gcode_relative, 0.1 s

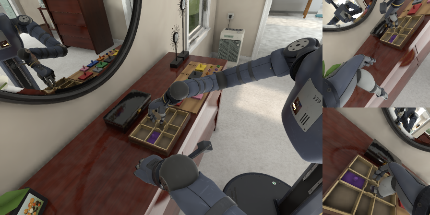R 617 -101 871, 3 0 -100, 93 -36 3, 21, tips 15 29 124, 24 66 126, 6 65 125, -10 40 61, -22 39 55. L 539 226 951, 0 0 -100, -77 64 0, 96, tips 15 12 123, 21 -106 124, 4 -106 125, -13 -107 122, -28 -104 102. Base. Camera 443 475 1461, 19 -73 -65, -98 -18 -9

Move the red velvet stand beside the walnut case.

T1 G91 G1 X-6.4 Y-23.6 Z-0.6 A-0.1 B0.2 C0.4 S21.5
T1 M100 (little) 0.1 0.1 1.6
